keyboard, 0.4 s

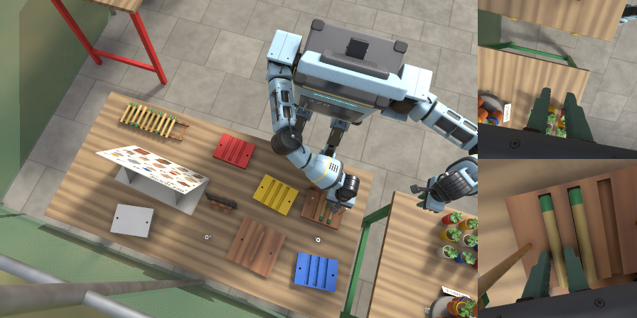R 374 1490 300, -8 98 -18, -94 -1 35, 20. L 621 1216 262, -1 100 -1, 34 1 94, 20. Base. Camera 1540, -3 94 33, 100 3 0

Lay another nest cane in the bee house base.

R> d1 r7 x1
